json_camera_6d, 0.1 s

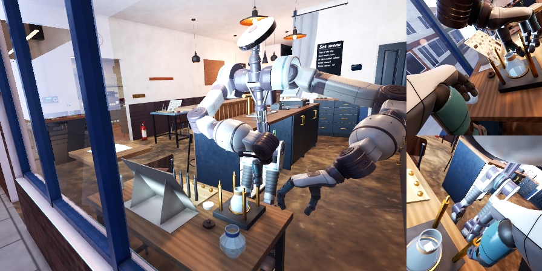R 262 223 1023, 6 96 26, 19 -27 94, 6, tips 21 45 153, 34 72 154, 9 69 153. L 338 261 786, -20 94 27, 96 25 -14, 68, tips 21 -14 153, 34 -102 155, 9 -102 154. Base. Camera 1338, -6 -97 -22
{"right": {"position": [0.262, 0.223, 1.023], "rotation": [-0.980, 0.006, 0.198, 0.189, -0.268, 0.945], "gripper": 0.006, "thumb": [0.021, 0.045, 0.153], "index": [0.034, 0.072, 0.154], "middle": [0.009, 0.069, 0.153]}, "left": {"position": [0.338, 0.261, 0.786], "rotation": [0.198, -0.231, 0.953, 0.959, 0.246, -0.139], "gripper": 0.068, "thumb": [0.021, -0.014, 0.153], "index": [0.034, -0.102, 0.155], "middle": [0.009, -0.102, 0.154]}, "base": [0.000, 0.000, 0.000]}

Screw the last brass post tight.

{"right": {"position": [0.261, 0.224, 1.026], "rotation": [-0.764, -0.098, 0.638, 0.639, -0.248, 0.728], "gripper": 0.000, "thumb": [0.023, 0.061, 0.147], "index": [0.032, 0.062, 0.151], "middle": [0.008, 0.065, 0.152]}, "left": {"position": [0.338, 0.260, 0.786], "rotation": [0.198, -0.231, 0.953, 0.959, 0.245, -0.140], "gripper": 0.068, "thumb": [0.021, -0.014, 0.153], "index": [0.034, -0.102, 0.155], "middle": [0.009, -0.102, 0.154]}, "base": [0.000, 0.000, 0.000]}
